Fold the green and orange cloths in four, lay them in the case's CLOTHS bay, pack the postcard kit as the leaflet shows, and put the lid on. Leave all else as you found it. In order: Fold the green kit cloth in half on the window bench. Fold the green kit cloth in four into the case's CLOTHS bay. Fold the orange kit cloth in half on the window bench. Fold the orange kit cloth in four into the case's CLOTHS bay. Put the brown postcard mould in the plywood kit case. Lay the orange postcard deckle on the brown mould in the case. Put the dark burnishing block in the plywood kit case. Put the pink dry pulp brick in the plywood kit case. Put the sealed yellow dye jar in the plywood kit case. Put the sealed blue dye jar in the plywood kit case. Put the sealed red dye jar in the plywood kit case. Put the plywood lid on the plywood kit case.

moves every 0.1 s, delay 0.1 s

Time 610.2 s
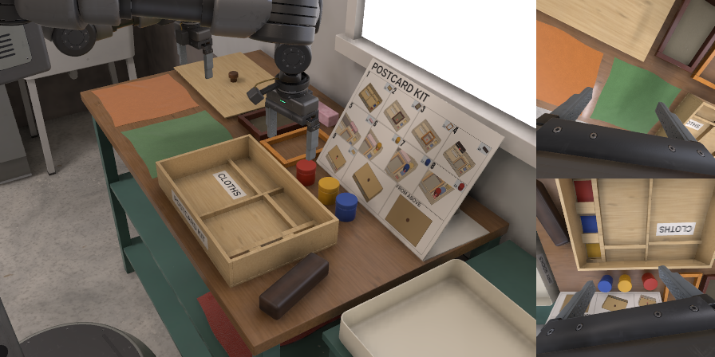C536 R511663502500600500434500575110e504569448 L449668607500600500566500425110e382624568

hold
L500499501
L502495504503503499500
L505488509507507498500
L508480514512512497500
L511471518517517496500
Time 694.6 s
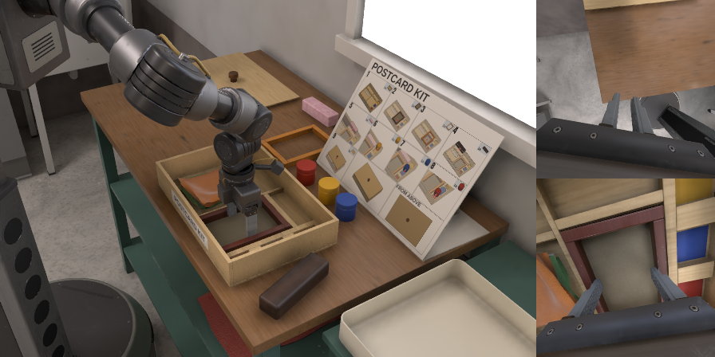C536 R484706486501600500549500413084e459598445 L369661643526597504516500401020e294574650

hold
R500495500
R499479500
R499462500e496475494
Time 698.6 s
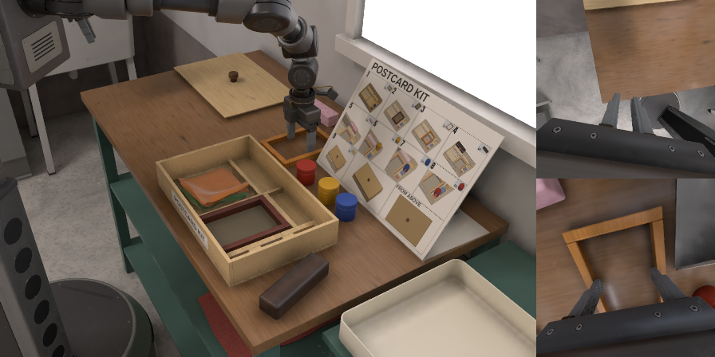C536 R520707572499600500551500414083e498596533 L369661643526597504516500401020e294574650

hold
hold
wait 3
R494483497
R489466493
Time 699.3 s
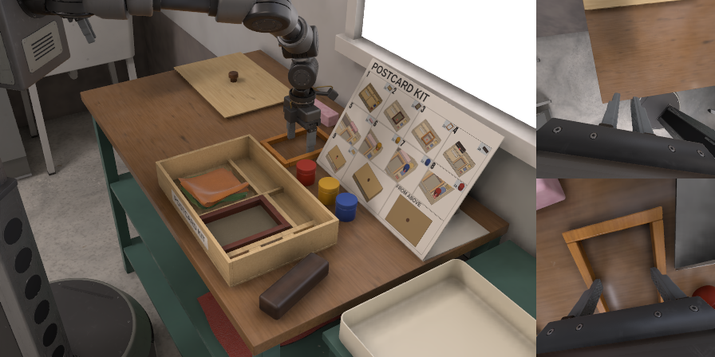C536 R520707572499600500551500414084e498596532 L369661643526597504516500401020e294574650

R486456492
R485455491
R485456491
R486460487
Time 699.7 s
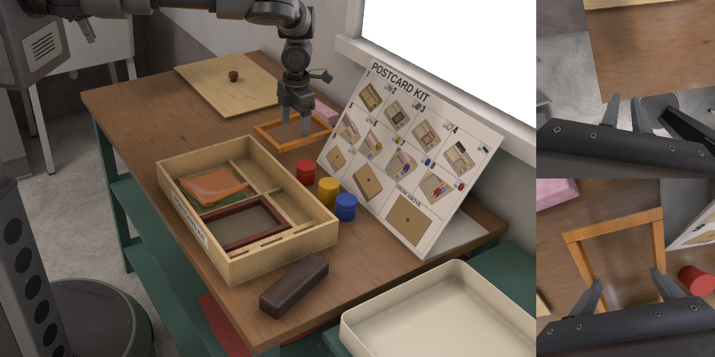C536 R515692569500600500551500414084e499588521 L369661643526597504516500401020e294574650

R485474473
R483487458
R482496448
R482498446
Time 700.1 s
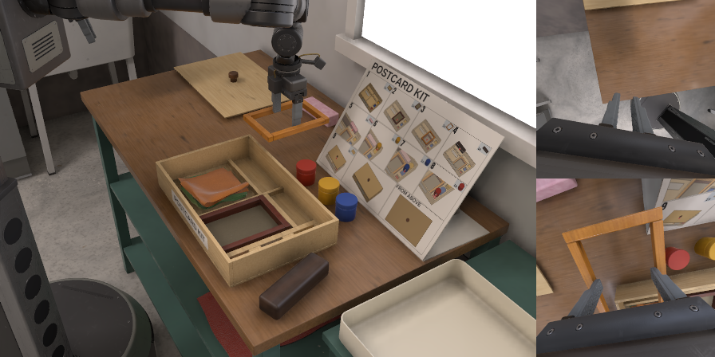C536 R509680559500600500551500414084e498586505 L369661643526597504516500401020e294574650

R482500447e482506446
R481500448e480502447
R481500449e478493450
R482499447
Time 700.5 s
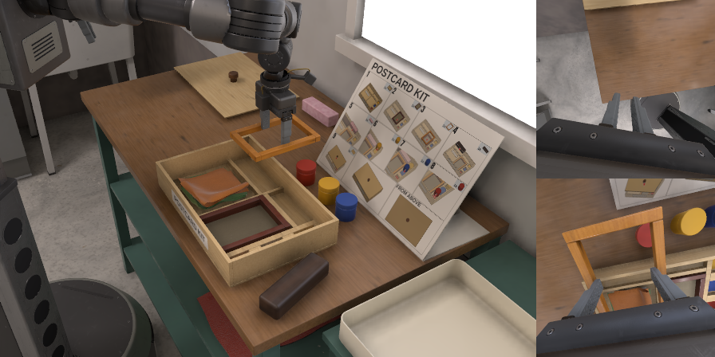C536 R502680537500600500551500414084e491588483 L369661643526597504516500401020e294574650

R483499448500501500500
R483500447
R483500447e465495455
R482500447e461495456
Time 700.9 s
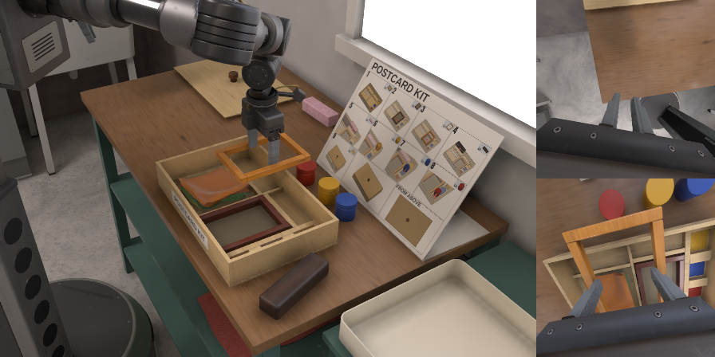C536 R495680515500600500550500413084e480584463 L369661643526597504516500401020e294574650

R482500448e459497460
R483502450e460496465
R487511462e471503476
R492521476
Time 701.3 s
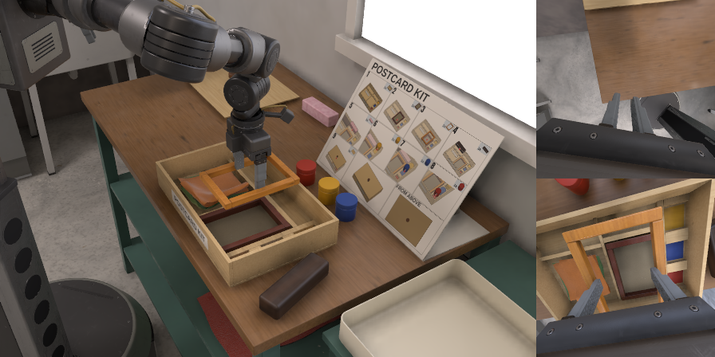C536 R487680494500600500550500414084e464582447 L369661643526597504516500401020e294574650

R497518490
hold
R500500500
hold
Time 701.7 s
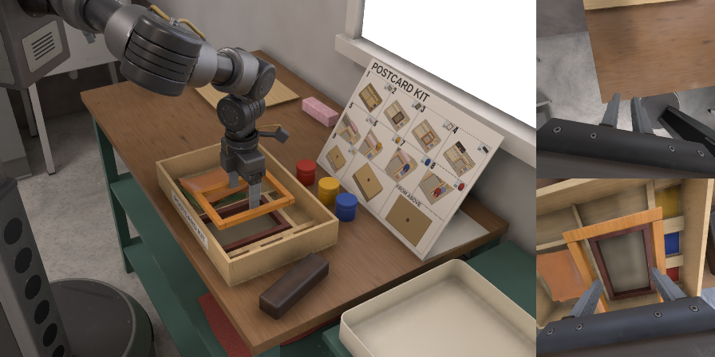C536 R486687488500600500550500413084e459585443 L369661643525597504516500401020e294574650

hold
hold
hold
R501500501
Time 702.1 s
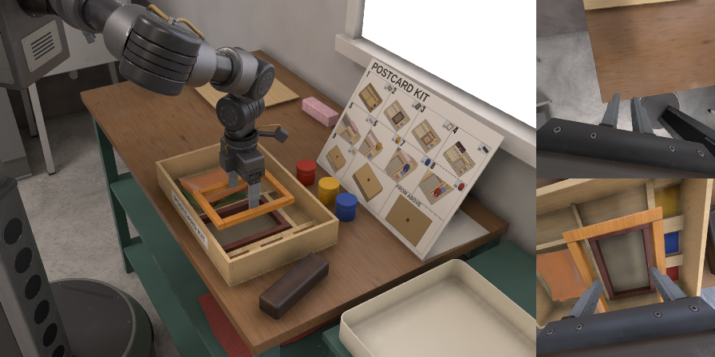C536 R485686487500600500550500413084e459585443 L369661643526597504516500401020e294574650

hold
hold
hold
hold
hold
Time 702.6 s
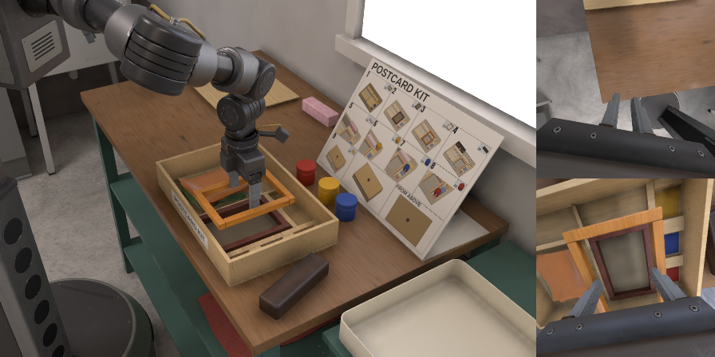C536 R486687488500600500550500413084e459585443 L369661643526597504516500401020e294574650

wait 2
R498512499
R496524498
R495531497
R496529497e499520501
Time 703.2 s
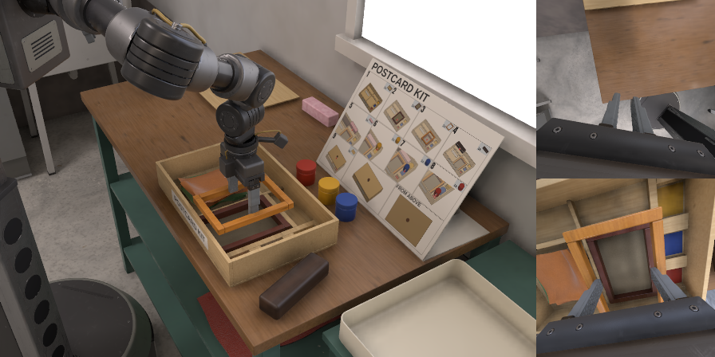C536 R485691487500600500550500413084e460588444 L369661643526597504516500401020e294574650

R497521498e499518502
R498512499500501500500
R499505499
R499502500
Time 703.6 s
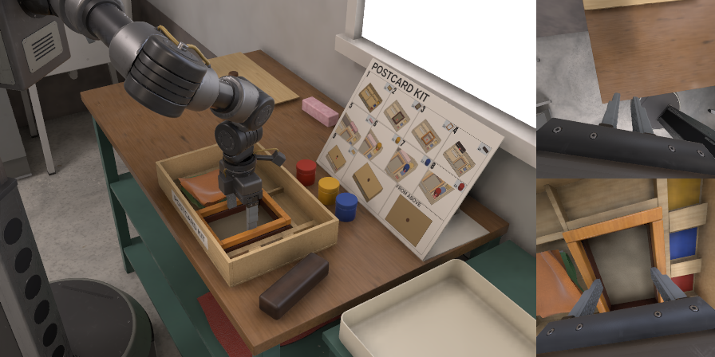C536 R484701487499600500550500413084e459594444 L369661643526597504516500401020e294574650

R500501500
hold
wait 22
R500501500500500500490
R500501500500500500490
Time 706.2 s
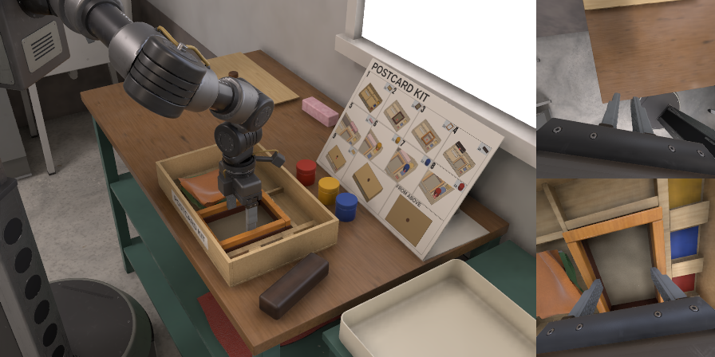C536 R484701487499600500549500413084e460594444 L369661643526597504516500401020e294574650

R500501500500500500492
hold
R500499499
R500487499
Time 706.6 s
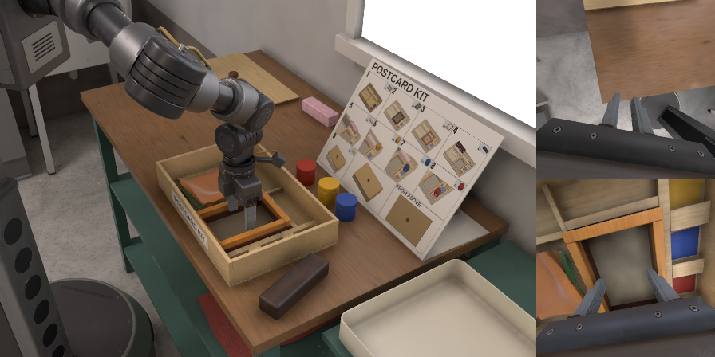C536 R484701487499600500549500413072e460595444 L369661643526597504516500401020e294574650

R500470499
R503462494500498500500e494473494
R508465485500497500500e490474491
R516478473500494500500e488483492
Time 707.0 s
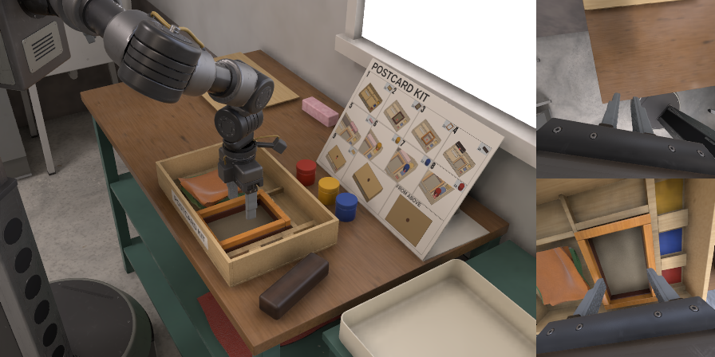C536 R485690485500600500551500414072e458587443 L369661643526597504516500401020e294574650

R523491462500492500500
R528499456500491500500
R528500454500491500504
R527500454500491499500
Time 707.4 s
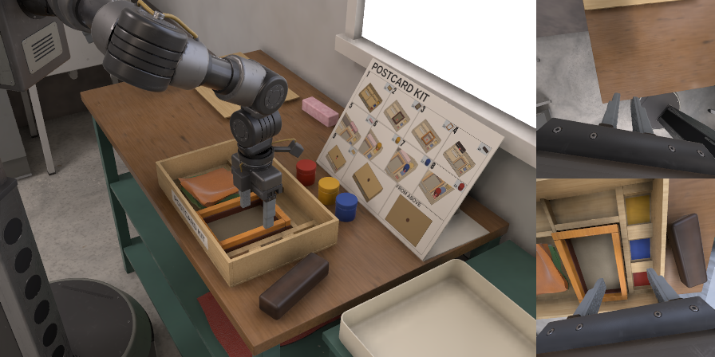C536 R494686469499600500560500420072e454582440 L369660643526597504516500401020e294574650

R526500455500491499500
R527501455500491499500e508500505
R527504455500491499500e512505508
R523511462499492500500e515511508
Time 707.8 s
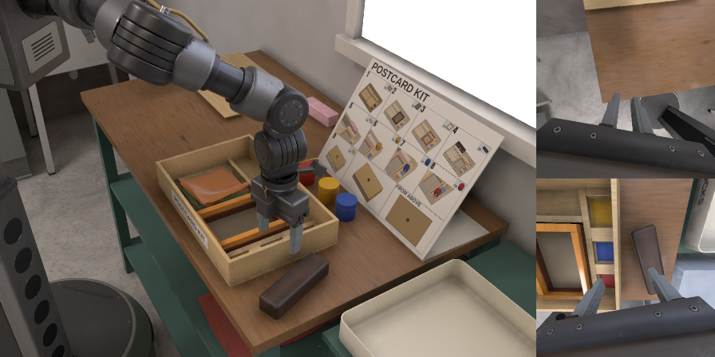C536 R505686450500600501570500428076e456580441 L369660643526597504516500401020e294574650

R517517472499494500500
R510515486
R503507494
hold
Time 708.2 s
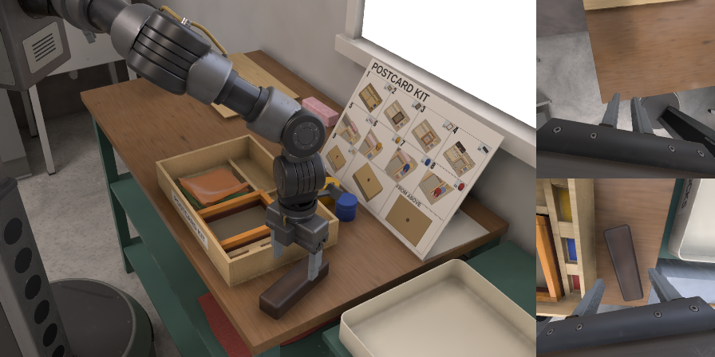C536 R512692440499600500575501434076e461585445 L369661643526597504516500401020e294574650

R499499500
hold
R501502500
R501510500500499499500
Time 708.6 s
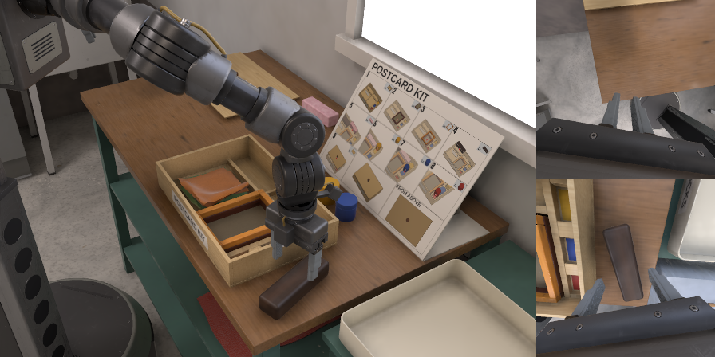C536 R511692440500600500575500433076e462585445 L369661643526597504516500401020e294574650

R501516500
R500519500
R500517500
R500513500
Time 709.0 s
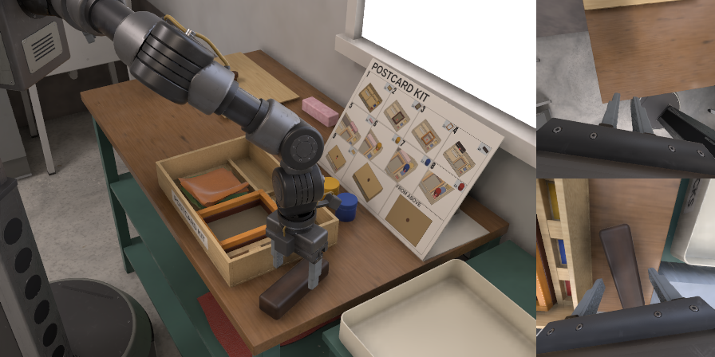C536 R512698440501600500575500434076e462589446 L369661643526597504516500401020e294574650

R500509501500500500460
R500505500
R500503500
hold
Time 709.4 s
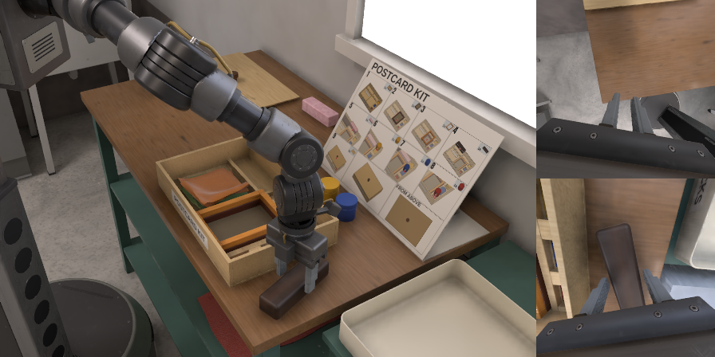C536 R512702440501600500575500434052e463593447 L369661643526597504516500401020e294574650

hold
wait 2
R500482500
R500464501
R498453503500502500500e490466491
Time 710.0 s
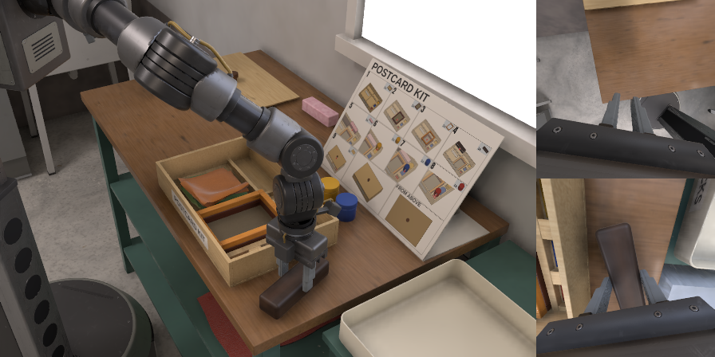C536 R512700440501600500575500434050e463591447 L369661643525597504516500401020e294574650

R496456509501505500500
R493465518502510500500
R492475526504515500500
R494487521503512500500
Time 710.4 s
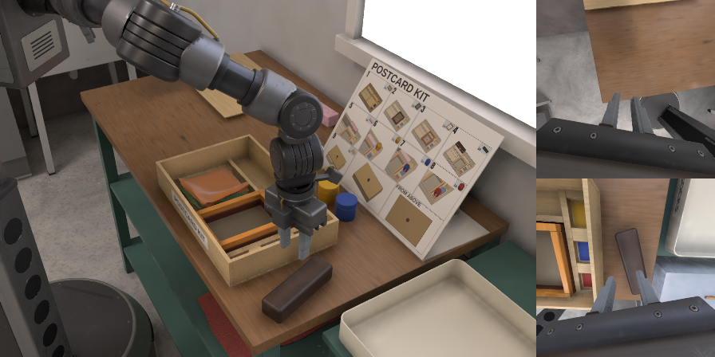C536 R511682444501600501570500429036e459578443 L369661643526597504516500401020e294574650

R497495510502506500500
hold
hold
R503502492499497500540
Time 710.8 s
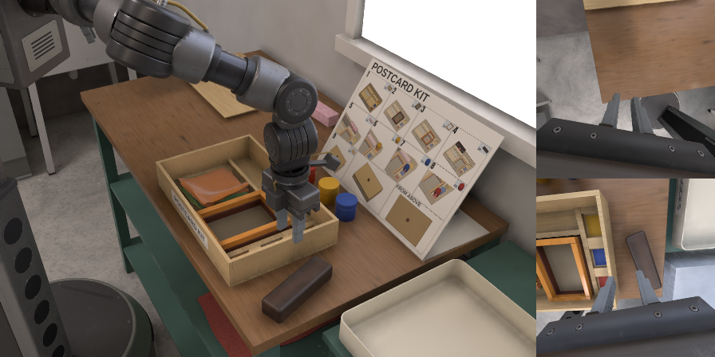C536 R509679450502600504562502421036e456577441 L369661643526597504516500401020e294574650

R505506484498493500500
R507516478498491501500
R508525477498490501500
R507528481498492500500
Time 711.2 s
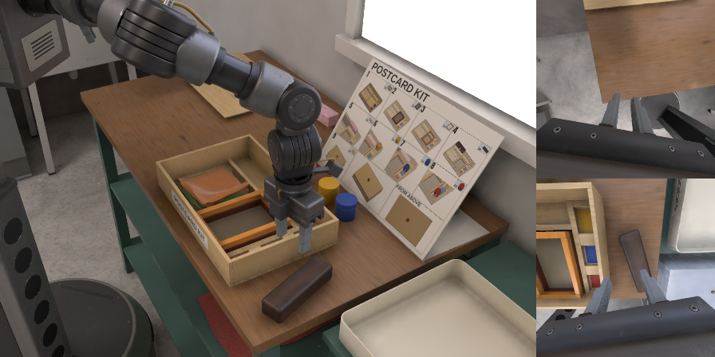C536 R511682444501600502568501426057e459578443 L369661643526597504516500401020e294574650

R505525487499494500500
R502515493499497500500
R500505497
hold
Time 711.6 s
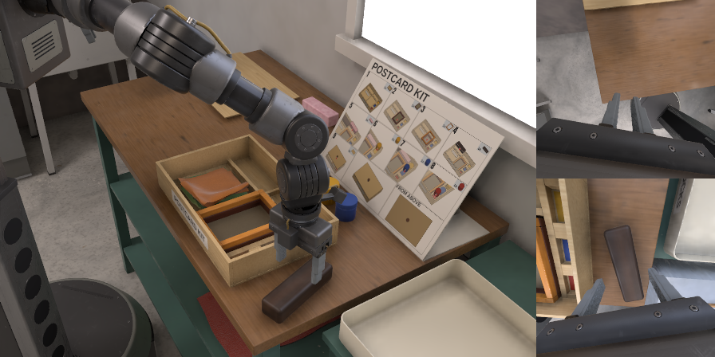C536 R513692438500600501574501433076e463585446 L369661643526597504516500401020e294574650

hold
hold
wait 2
R499500500
hold
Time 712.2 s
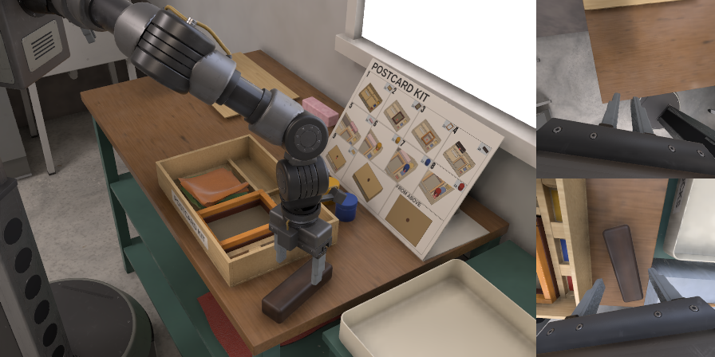C536 R513692438500600500574500433076e463585446 L369661643526597504516500401020e294574650

hold
R500501500
hold
R500500500
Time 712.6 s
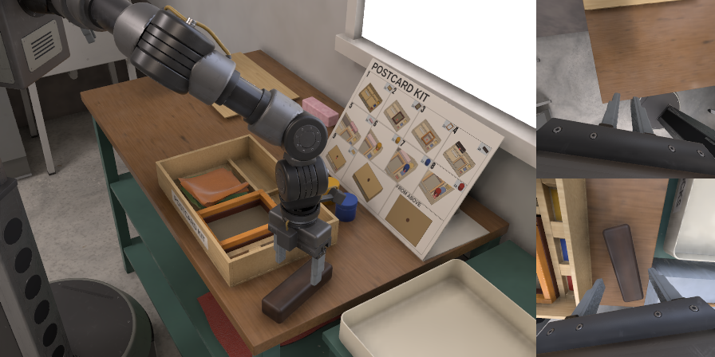C536 R513692438500600500574500433076e463585446 L369661643526597504516500401020e294574650

R500503500
R501510500500499500500
R502517500
R501518500
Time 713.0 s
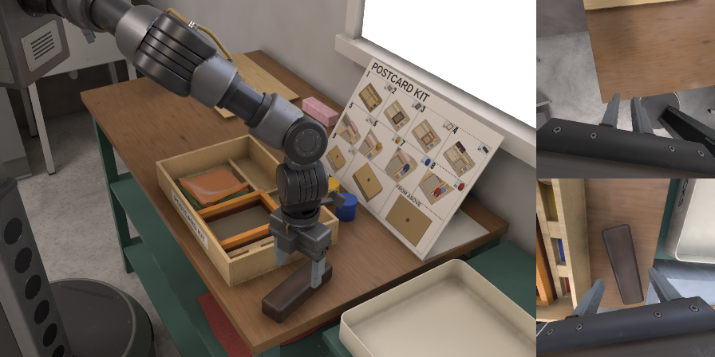C536 R513695438500600500575500433076e464587447 L369661643526597504516500401020e294574650

R500516500
R500512500
R500507500500500500460
R499504500
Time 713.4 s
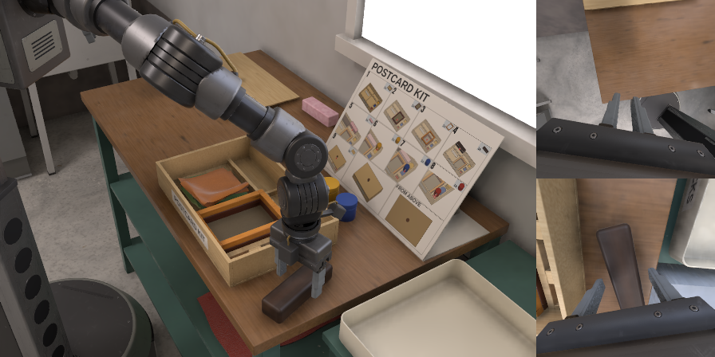C536 R513701438500600500575500433076e465592448 L369661643526597504516500401020e294574650

hold
hold
R500500500
hold
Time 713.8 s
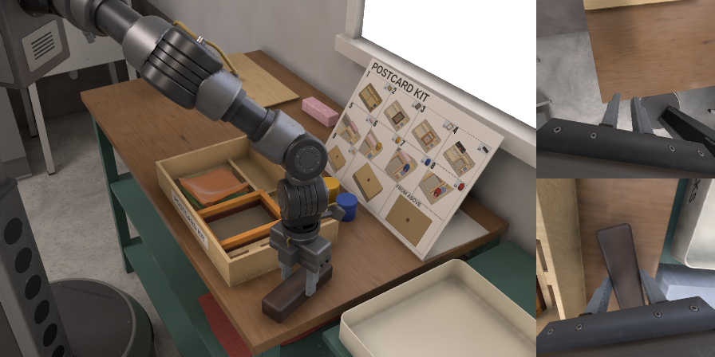C536 R513702438500600500575500434050e465593449 L369661643526597504516500401020e294574650

hold
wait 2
R500481501500501500500e495489494
R499463504501502500500e490472491
R496453510501506500500e487466488
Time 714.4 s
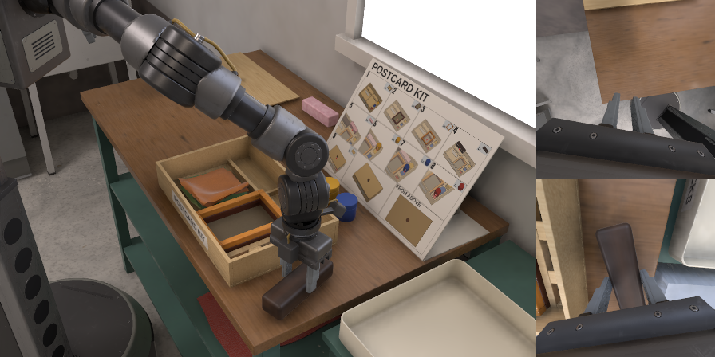C536 R514698438500600500574500433050e465592448 L369661643525597504516500401020e294574650

R492457518502510500500e485470488
R491465527503514499500
R490476532504517500500
R490485534505519500500
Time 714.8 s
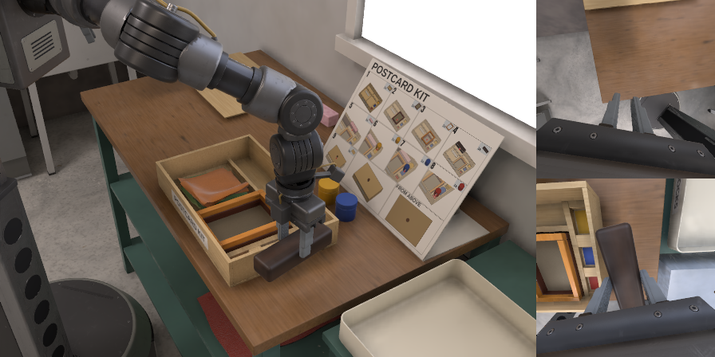C536 R510682447501600503563502422050e459579443 L369661643526597504516500401020e294574650

R490492534505520500500
R490496534505520500500
R489498534504519500500
R489499534504519499500e489514493
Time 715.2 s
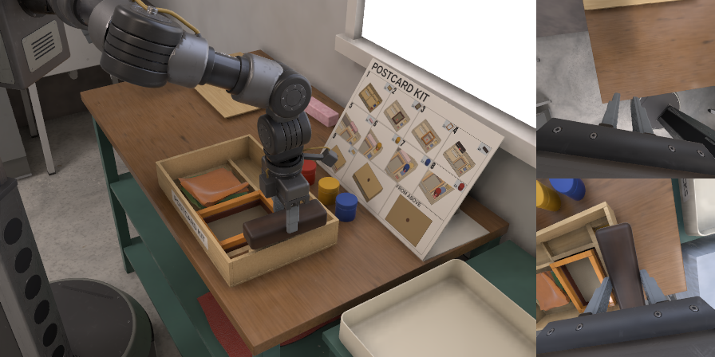C536 R507679460503600509538507408050e453580440 L369661643526597504516500401020e294574650

R490499535504519499500e491516494
R490499535504519500500
R489499533504518500500
R490498534505519500500
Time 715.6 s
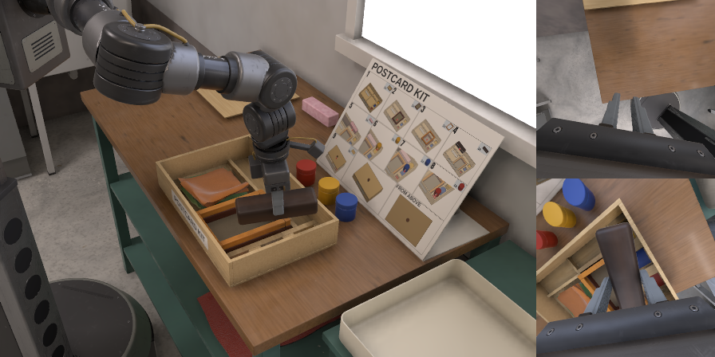C536 R502679475507599513512512401050e450585438 L369661643526597504516500401020e294574650

R490498533505519500500
R489498534504519500500
R489499533504519499500e501513502
R490499534504519499500e503515503
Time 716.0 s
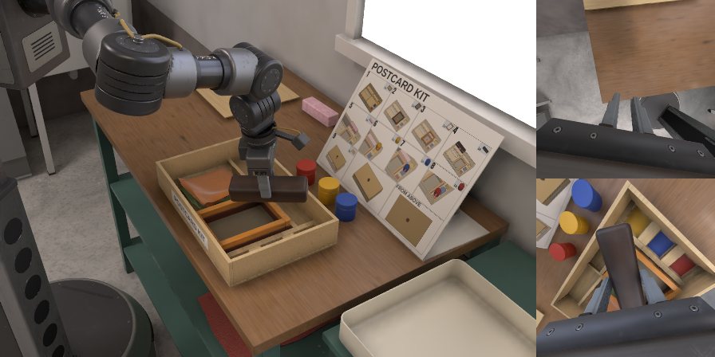C536 R498678488511598516485517403050e449589437 L369661643526597504516500401020e294574650

R490499534505519500500
R490498534505519500500
R490498533504519500500
R489499533504519500500
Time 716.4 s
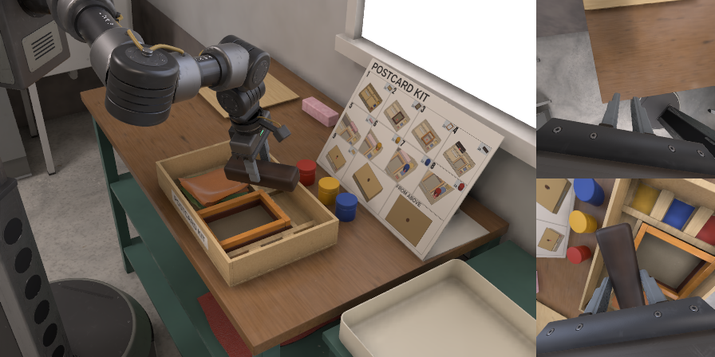C536 R494678502517597518460524412050e451595439 L369661643526597504516500401020e294574650

R489499534504519500500e520508514
R490499533504519500500
R491498533504519500500
R490500533504519500500
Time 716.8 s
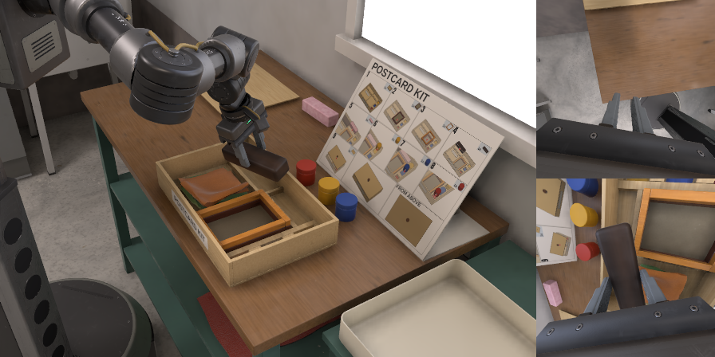C536 R490678516522596518438528427050e459597445 L369661643526597504516500401020e294574650

R489501533504519500500
R490507531504518500500e534501535
R492511527503515500500
R495508517502510500500
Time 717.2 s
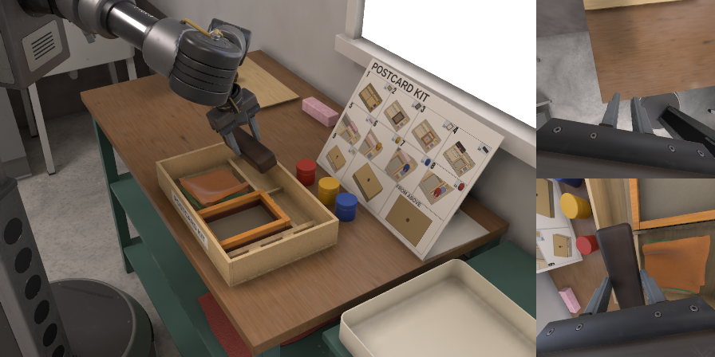C536 R486680529527595517421532447050e473597457 L369661643526597504516500401020e294574650

hold
hold
hold
hold
